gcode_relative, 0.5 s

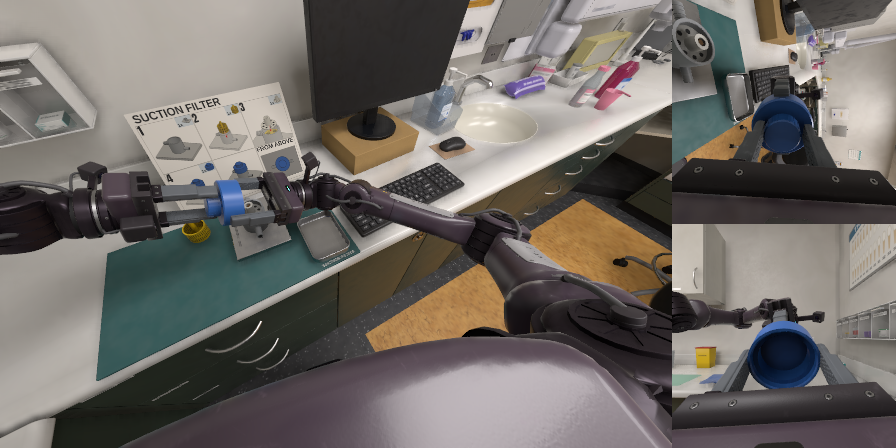R 453 84 246, -23 91 35, 97 21 8, 80. L 446 116 261, 22 -91 -36, -10 -39 92, 48. Base. Camera 127 -20 548, 59 -17 -79, -28 -96 0

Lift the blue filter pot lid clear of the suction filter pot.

T1 G91 G1 X0.0 Y0.0 Z0.0 A0.0 B0.0 C0.0 S70.1
T2 G91 G1 X0.5 Y-0.5 Z-0.6 A0.0 B-0.2 C0.1 S32.8
